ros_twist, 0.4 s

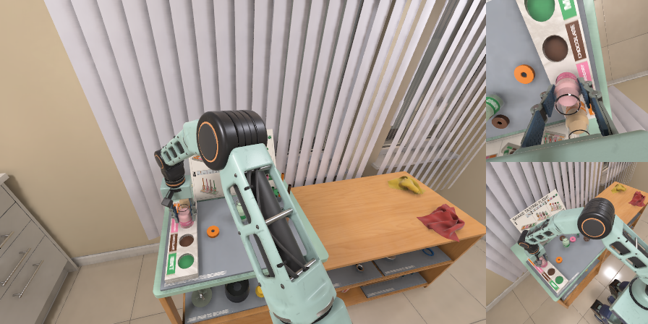R 563 254 82, 4 0 -100, 0 100 0, 50. Base. Camera 7 120 699, 81 -14 -57, -17 -99 0

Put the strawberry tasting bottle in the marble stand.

twist: {linear: {x: 0.000, y: 0.001, z: -0.002}, angular: {x: 0.02, y: 0.00, z: 0.00}}
gripper: {position: 0.068}
cmd_vel: {linear: {x: 0.000, y: 0.000}, angular: {z: 0.000}}
